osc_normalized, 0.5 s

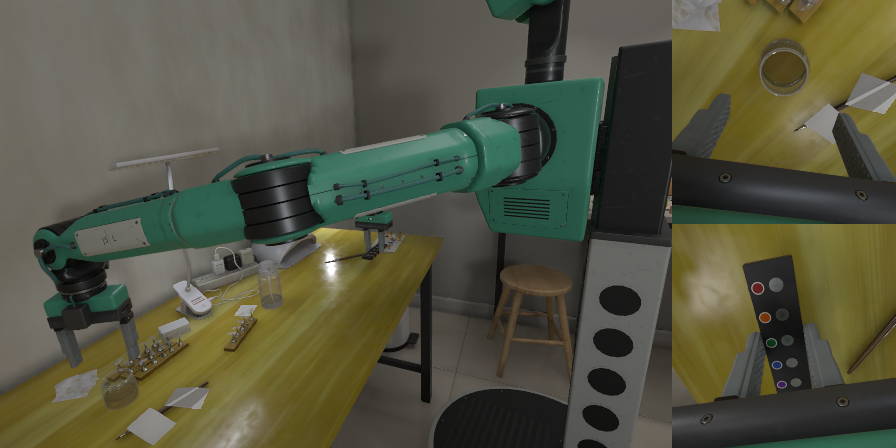R 499 -27 813, -1 -1 -100, 100 9 -1, 34. L 607 734 862, -1 0 -100, -76 -65 1, 88. Base. Camera -62 921 1234, 57 -77 -29, -81 -58 -7

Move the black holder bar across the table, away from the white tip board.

[-0.122, 0.103, -0.242, 0.007, -0.001, -0.032, 0.57, 0.000, 0.000, 0.000, 0.000, 0.000, 0.000, -0.60, 0.000, 0.000, 0.000]
